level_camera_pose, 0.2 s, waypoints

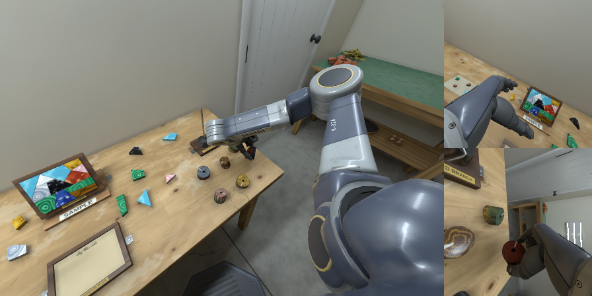R 120 508 443, 57 81 -14, 25 0 97, 33, tips 15 11 124, 15 73 125, 6 44 64, -10 41 57, -21 40 52. L -511 310 75, 12 64 76, 99 0 -15, 96, tips 15 12 123, 21 -106 124, 4 -106 125, -13 -107 122, -28 -104 102. Base. Head -21 48. Camera 1396, 0 74 67, 100 0 0
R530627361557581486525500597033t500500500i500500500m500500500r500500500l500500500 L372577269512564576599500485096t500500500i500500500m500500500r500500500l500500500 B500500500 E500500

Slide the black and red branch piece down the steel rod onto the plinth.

R530626361544589487530500595017t501522497i503480495m500501498r499501499 L372578269512564576599500485096
